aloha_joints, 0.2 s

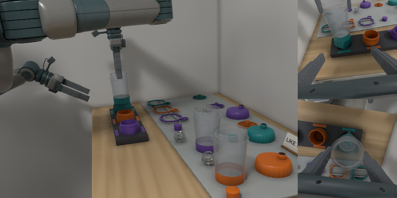R joints 92 41 -93 99 -89 89 -60, 623 -227 204, 0 -1 -100, 88 48 0, 84. L joints 40 26 -65 124 30 -55 23, 527 -103 132, 43 -75 -50, -87 -50 0, 128. Torso joints 792. Base. Camera -547 -785 427, 91 33 -26, 32 -95 -7
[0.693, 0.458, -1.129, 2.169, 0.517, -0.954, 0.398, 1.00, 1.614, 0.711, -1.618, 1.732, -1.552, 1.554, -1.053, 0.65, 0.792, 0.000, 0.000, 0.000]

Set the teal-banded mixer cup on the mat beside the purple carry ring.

[0.696, 0.457, -1.129, 2.167, 0.520, -0.956, 0.398, 1.00, 1.598, 0.712, -1.632, 1.720, -1.553, 1.526, -0.395, 0.58, 0.791, 0.000, 0.000, 0.001]
